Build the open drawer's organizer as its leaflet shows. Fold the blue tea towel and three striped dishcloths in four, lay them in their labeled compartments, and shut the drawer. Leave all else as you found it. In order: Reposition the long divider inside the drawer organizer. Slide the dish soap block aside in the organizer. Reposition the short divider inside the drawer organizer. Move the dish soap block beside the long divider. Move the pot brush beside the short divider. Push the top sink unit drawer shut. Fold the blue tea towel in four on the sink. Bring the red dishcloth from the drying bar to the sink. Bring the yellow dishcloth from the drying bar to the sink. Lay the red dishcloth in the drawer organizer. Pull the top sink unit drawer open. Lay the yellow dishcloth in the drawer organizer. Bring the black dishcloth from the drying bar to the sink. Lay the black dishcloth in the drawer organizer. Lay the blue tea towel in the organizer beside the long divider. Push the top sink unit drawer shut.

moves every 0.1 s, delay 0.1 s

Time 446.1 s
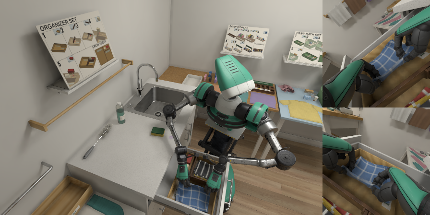C536 R548780420534593484475493403000t517543622i523558625m507556624r490543556l478542551e518720532 L574778411489599499550507586000t517457623i523442625m507444624r489457556l478458551e675715416

R501504504504500499500e499496498 L501505504503500499500
R501504504504500499500 L501504503503500499500
R501504503503500498500 L501504503503500498500
R501503503503500499500 L501503502503500499500
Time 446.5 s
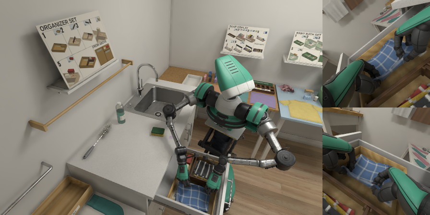C536 R549781422535593489475498403000t517543622i523558625m507556624r490543556l478542551e518719532 L574780412490599503551502586000t517457623i523442625m507444624r489457556l478458551e675715416

R500502502 L501502502
R500501501501500500500
hold
hold
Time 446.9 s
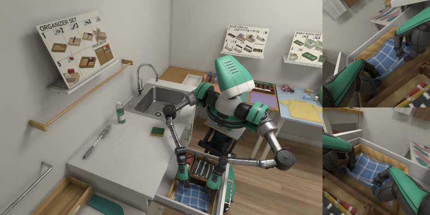C536 R549782422536593491475501403000t517543622i523558625m507556624r490543556l478542551e518720531 L574781413491599505551500586000t517457623i523442625m507444624r489457556l478458551e675715416

hold
Rt500507498i499495498m499497499r500500501l501499501 Lt499492497i499507498m499504498r500500501l500500501
Rt499498500i500499499m499501500r500499503l501498503 Lt499501500i500502499m499500500r500500502l501501504
Rt498490502i500504500m500505501r500498508l500499505 Lt498509502i500497500m500495501r501502505l501502506
Rt498488502m500506501r500499505l501498507 Lt498511502i500496500m500494501r501502508l501502507
Ri501504501l500499505 Lt498510502i500495501
Rr500500502l501499503 Lt499505500i500498500r500500504l500500502
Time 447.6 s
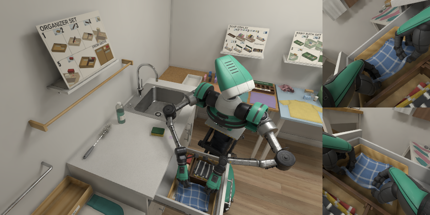C536 R549782422536593491475501403011t515535623i523561625m506560625r490541562l478540556e518720531 L574781413491599505551500586010t516465624i523440625m506439625r490459562l479460557e675715416

Rt500499500l500500501 Lt500501500l500500501
Rt500499500i500502500m500501500r500500502
Rt500497500i500503500m500503500r500500502 Lt500503500i500497500m500497500
Lt500503500
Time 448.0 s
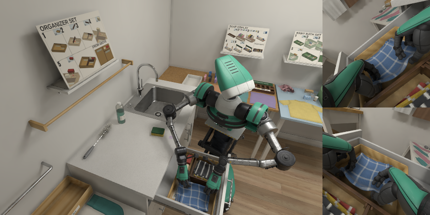C536 R549782422536593491475501403017t515531624i524563625m506563625r490541564l479539559e518720531 L574781413491599505551500586016t515469625i523438625m506437625r490459566l479461560e675715416

hold
hold
hold
R500499500 L500499500
R501496501 L500497501
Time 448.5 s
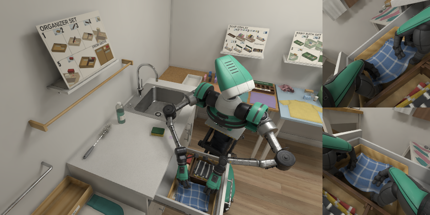C536 R549782422536593491475501403022t515528624i524565625m506565625r490541566l479539559e518720531 L574781413491599505551500586022t515472625i524435625m506435625r490459566l479461560e675715416

R501494502 L501494502
R501492503 L502492503e501494499
R502491505t500499500i500501500m500501500 L502490505i500499500
R502487505 L501487505t500501500m500499500
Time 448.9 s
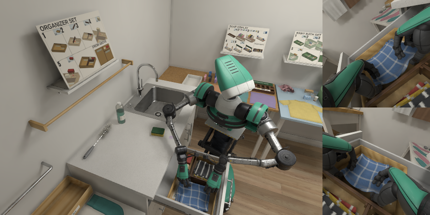C536 R549780423536593491475500403022t515528624i524565625m506565625r490541566l479539559e518719532 L575779413491599505551500586022t515472625i524435625m506435625r490459566l479461560e675714416

R502484505t500498500i500502500m500502500 L502485505
R501478503 L501478503t500502500i500499500m500498500
R501472501 L500471501i500499500m500499500
R500467498 L499467498
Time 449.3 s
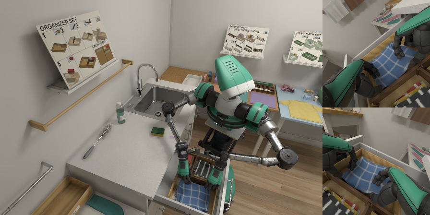C536 R550772425536593491475500403026t515526624i524567625m506567625r490541566l479539559e516716534 L575771415491599505551500586025t515473625i524434625m506433625r490459566l479461560e676712416

R499466497e496484498 L499466497
R499471497e497485498 L498471497e499487497
R500478498e498489498 L499478498
R500487499 L499487499
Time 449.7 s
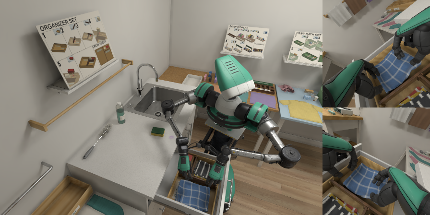C536 R549760424536593491475500403026t515526624i524567625m506568625r490541566l479539559e514710534 L575758414491599505551500586026t515474625i524433625m506433625r490459566l479461560e677707415

R500494500
L500499500
R500500500
hold
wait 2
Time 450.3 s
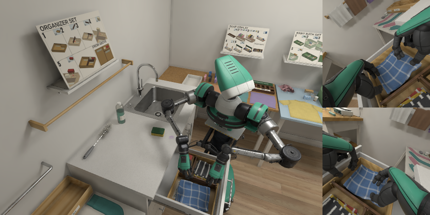C536 R549757424536593491475501403026t515526624i524567625m506568625r490541566l479539559e514709533 L575756414491599505551500586026t515474625i524433625m506433625r490459566l479461560e676706415

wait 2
R500497502t500498500i500502500m500502500 L501496499t500498500m500501500
R499493503t500497500i500503500m500503500 L503492497t500497500i500502500m500503500
R497487504499501501500t500496500i500504500m500504500 L506485495501500500500t501495499i500501500m500502499
R496482506499501503500 L508480492t501491498i500504500m500504499r500500498l500500498
R495477507498501503500t501496500i500504500m500503500 L512477489t501500500i500500501m501500500r500500501l501500500
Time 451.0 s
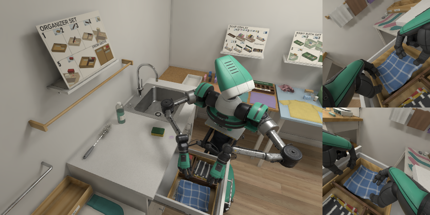C536 R549755425535593491474500403032t514524624i524570625m506570625r490541566l479539559e513708535 L576753413491599506551500586021t515471624i524434625m506435625r490459566l479461560e678705415

R495474508498501503500 L518479486501500501500t500497500i500501500m500502500r499500500l500500499
R494474510499502503500t500496500i500504500m500504500 L525484483501501503500t499502501i500502500m500501501r500500501l500500501
R492474512499502504500 L532490481502502504500t500498499i500504499m499502499
R489476515499501504500t500496500i499504500m500504500 L538498480503503504500t500501500i500502500m500501500
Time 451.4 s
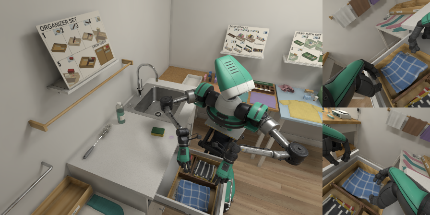C536 R546745428531594488472496404040t515520624i524574625m506574625r490541566l479539559e511704539 L583745407490599507551500586016t515467624i524436625m506437625r490460565l479461559e687701417

R485477519499501504500i499502500e494486520 L542503479503503504500t500497499i500501499m500502499
R482479523500502504500t500495500i500504500m500504500 L543508479503503505500t500501501i500501500m500501501
R479480526500503504500t500497500i500502500m500502500 L542511480504504506500t500499500m500501500
R479483528500502504500t500495500i500504500m500504500 L538518483504505506500t500494498i499504499m500503499r500500498l500500498
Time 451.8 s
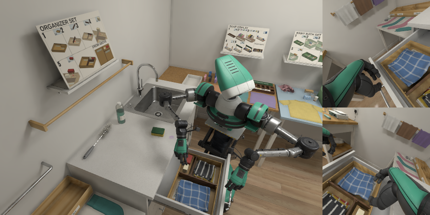C536 R540735435524596485470493405048t515515624i523578625m506578625r490541566l479539559e509698547 L599745398484598511555499584012t515466624i524439625m506439625r490460566l479461560e706698427

R478482528500502505500t500498500i500502500m500502500 L534524485505506507500t500499500i500499500m500501500r499500500l501500500
R478482528500502505500t500496500i500505500m500505500 L529532489505507507500t500496499i500501499m500502499r500500499l500500499
R477482528500502504500t500498500i500502500m500502500 L525537492505508507500t501493498i500503499m500504499r500500497l500500497
R478482528500502504500t500495500i500505500m500505500 L520539496505507506500t500502501i500498501m500499501r500500501l500500501
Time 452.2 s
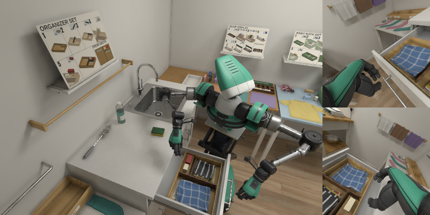C536 R531728448517597484467490406056t515511624i524582625m506582625r490541566l479539559e508696560 L613755391476595520562499578009t515464623i523440624m506441624r490460565l479461559e716695436

R478482528501503505500t500498500i500502500m500502500 L515538499504505505500t500500501i500499500m500501500r500500501l500500501
R478482528501503505500t500495500i500505500m500505500e503490527 L508537503502503503500t499507502i500498501m500497501r500500502
R478483527500502504500 L503535506501502502500r500500501l500500501
R480484525500502504500 L500530507
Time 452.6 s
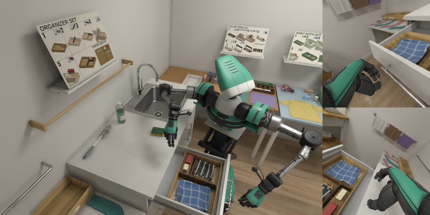C536 R521721460509598484464488407064t515507624i524587625m506587625r490541566l479539559e509693572 L619771390471592528568499573007t515463624i523440625m506442624r490460565l478461559e716696436

R484486521500502503500 L499525507
R488490515500501502500 L499518505
R492494509 L499512503
R496497505500500501500 L500505501
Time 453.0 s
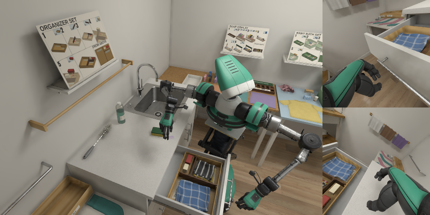C536 R514715469504599483462486408070t515505624i524589625m506589625r490541566l479539559e511692581 L619782393471591529569499573012t515467624i523439625m506440625r490460566l478461560e714698434

hold
hold
L500500500
hold
L499500500
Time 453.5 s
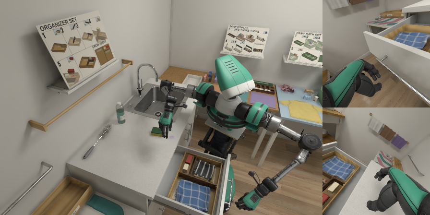C536 R513714470503599483462486408070t515505624i524589625m506589625r490541566l479539559e511692582 L618784393471591529569499573012t515467624i523439625m506440625r490460566l478461560e714699433

L498499501
L495499502
L493500502
L491500503499500500500
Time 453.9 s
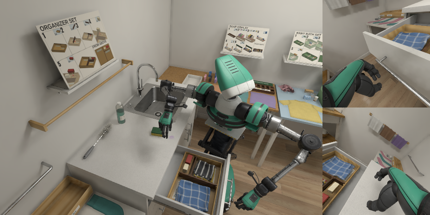C536 R513714470503599483462486408070t515505624i524589625m506589625r490541566l479539559e511692582 L617784394471591529569499573012t515467624i523439625m506440625r490460566l478461560e714699433

L491500504
L490499504
L490500504
L490500504
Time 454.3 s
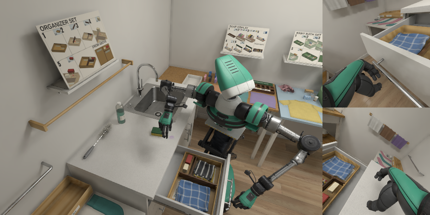C536 R513714470503599483462486408070t515505624i524589625m506589625r490541566l479539559e511692582 L613784396471591528569500573012t515467624i523439625m506440625r490460566l478461560e712700432

L490500504
L487500505i501498501
L483500507
L481500508i502496501
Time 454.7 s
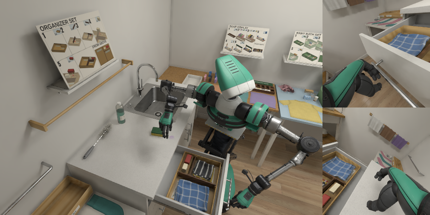C536 R514714470503599483462486408070t515505624i524589625m506589625r490541566l479539559e511692582 L609784397470591528568500573011t515467624i523442625m506440625r490460566l478461560e710702430

L480499509
L480499509i502496501
L479499509i502496501
L477499509i502495501e486505490
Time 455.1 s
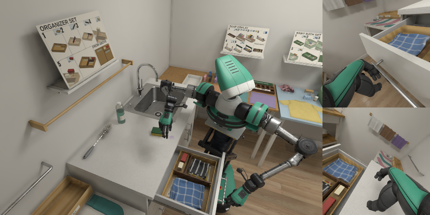C536 R513714470503599483462486408070t515505624i524589625m506589625r490541566l479539559e511692582 L603784400471591528568500573011t515467624i523441625m506440625r490460566l478461560e707704428

L475499510
L472499511
L471499512i502494501
L471499512i502494502
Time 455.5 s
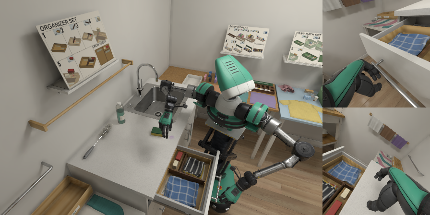C536 R513714470503599483462486408070t515505624i524589625m506589625r490541566l479539559e511692582 L593784403471591528568500573011t515467624i524441625m506440625r490460566l478461560e702706425

L471499511
L470499511i501495501
L470499511i501495501
L470499511i501494501
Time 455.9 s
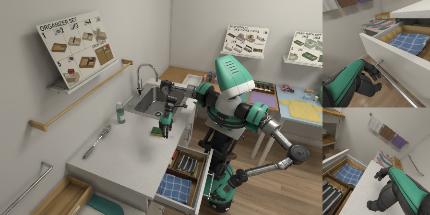C536 R513714470503599483462486408070t515505624i524589625m506589625r490541566l479539559e511692582 L583784408471591528568500573012t515467624i524441625m506440625r490460566l478461560e694710421

R499500500 L471499511
L471499511
L471499511i501493501
L470499511e475507494
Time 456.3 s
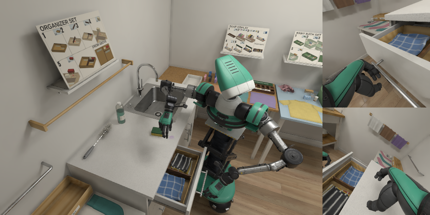C536 R513714470503599483462486408070t515505624i524589625m506589625r490541566l479539559e511692582 L571784413471591528568500573012t515467624i523440625m506440625r490460566l478461560e684715419

L470499511i502493502e474506494
L470499511
L470499511
L471499511
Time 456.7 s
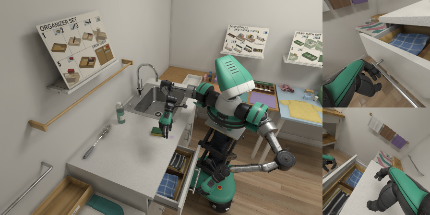C536 R513714470503599483462486408070t515505624i524589625m506589625r490541566l479539559e511692582 L560784418471591528568500573013t515467624i524439626m506440625r490460566l478461560e674718417

L471499511
L471499511
L471499511
L471499511i501495500
